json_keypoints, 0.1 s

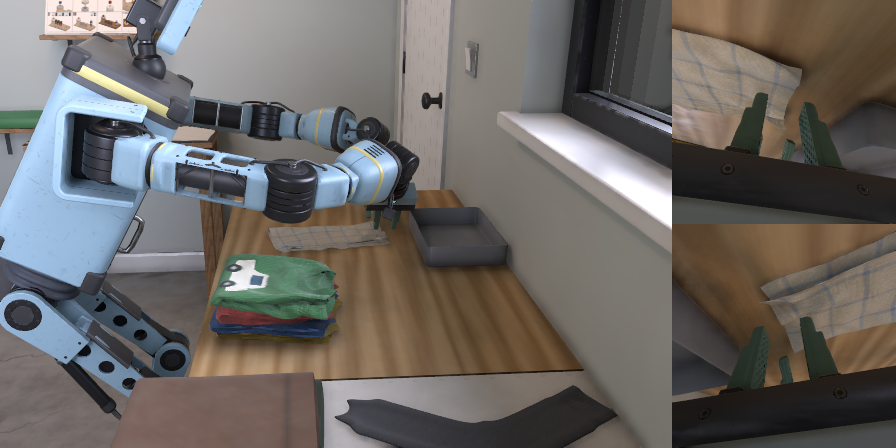R 642 -71 46, 1 50 -86, -100 9 3, 31. L 643 13 42, -6 -51 -86, 100 -5 -4, 31. Base. Camera 268 -1474 602, 17 92 -36, 98 -18 0
{"right": {"points": [639.8, -131.4, 150.1, 666.8, -73.3, 45.5, 616.3, -68.9, 47.2]}, "left": {"points": [650.1, 74.5, 144.7, 668.1, 12.0, 40.6, 617.0, 14.5, 42.9]}, "base": [0.0, 0.0, 0.000]}

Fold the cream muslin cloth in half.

{"right": {"points": [638.9, -131.7, 141.2, 667.4, -74.4, 36.5, 617.0, -68.6, 38.3]}, "left": {"points": [649.8, 73.9, 136.2, 668.0, 11.4, 32.1, 616.8, 13.9, 34.3]}, "base": [0.0, 0.1, 0.000]}
